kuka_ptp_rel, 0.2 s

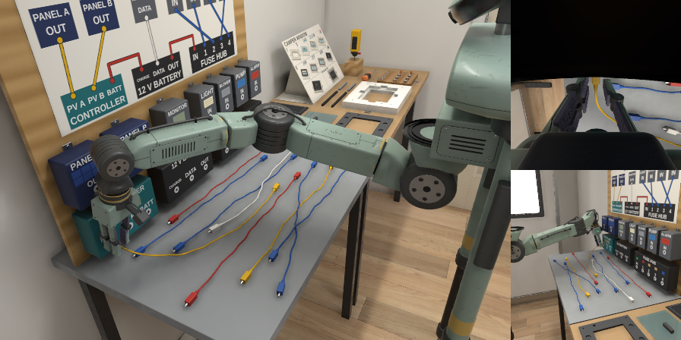R joints -4 103 -92 60 89 -88 64, 823 366 66, 26 0 -97, 0 -100 0, 24. Torso joints 590. Base. Camera 175 795 648, 45 -73 -51, -87 -49 -6

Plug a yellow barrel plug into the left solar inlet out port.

PTP_REL {A1 0.40, A2 0.30, A3 0.32, A4 1.18, A5 0.12, A6 -0.34, A7 0.77}
